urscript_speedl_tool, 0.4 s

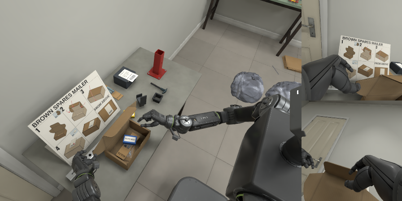R 9 738 442, -89 44 -12, -46 -83 32, 9, tips 12 23 104, 14 54 105, 5 37 56, -8 36 49, -18 34 44. L -201 759 296, 26 61 75, 95 -1 -32, 22, tips 12 -15 105, 12 -63 105, 5 -36 62, -8 -34 56, -18 -33 50. Base. Camera 975, 6 79 61, 100 -7 0

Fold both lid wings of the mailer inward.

speedl(in_tool([-0.167, 0.106, -0.089, 0.60, 0.02, 0.72]), a=5) # right
rq_move(194) # right
set_thumb([-0.001, 0.003, 0.000]) # right
set_index([-0.002, -0.005, 0.003]) # right
set_middle([0.000, -0.001, 0.009]) # right
set_ring([0.000, -0.002, 0.011]) # right
set_little([0.000, 0.000, 0.000]) # right
speedl(in_tool([0.003, 0.000, 0.002, 0.01, 0.00, 0.00]), a=5) # left
rq_move(213) # left
set_thumb([0.000, -0.010, 0.000]) # left
set_index([0.000, 0.005, 0.000]) # left
set_middle([0.000, 0.000, 0.002]) # left
set_ring([-0.002, 0.000, 0.002]) # left
set_little([0.000, 0.003, 0.000]) # left
set_base([0.000, 0.000, 0.000])
